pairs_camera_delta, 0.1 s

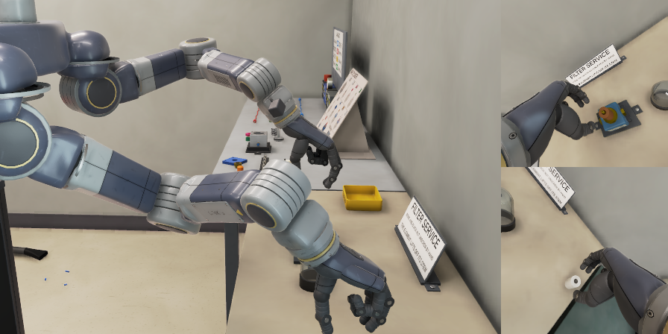R 138 219 744, 1 96 28, 96 -9 26, 46, tips 15 16 125, 23 77 126, 6 77 125, -10 40 66, -21 39 60. L 132 29 1096, 0 96 29, -100 1 -3, 39, tips 15 -20 124, 24 -74 125, 7 -74 126, -10 -40 66, -22 -39 59. Base. Camera 491, -1 -96 -28

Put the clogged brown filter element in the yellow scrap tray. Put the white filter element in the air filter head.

R: position x=+0 y=+0 z=+0 grip=-1 thumb thumb_x=+0 thumb_y=+0 thumb_z=+0 index index_x=+0 index_y=+0 index_z=+0 middle middle_x=+0 middle_y=+0 middle_z=+0 ring ring_x=+0 ring_y=+0 ring_z=+0 little little_x=+1 little_y=+0 little_z=+0 | L: position x=-2 y=+16 z=-17 rotation rx=+0.0 ry=-0.1 rz=+0.0 thumb thumb_x=+0 thumb_y=-1 thumb_z=+0 index index_x=+0 index_y=+0 index_z=+0 middle middle_x=+0 middle_y=+0 middle_z=+0 ring ring_x=+0 ring_y=+0 ring_z=+0 little little_x=+0 little_y=+0 little_z=+0
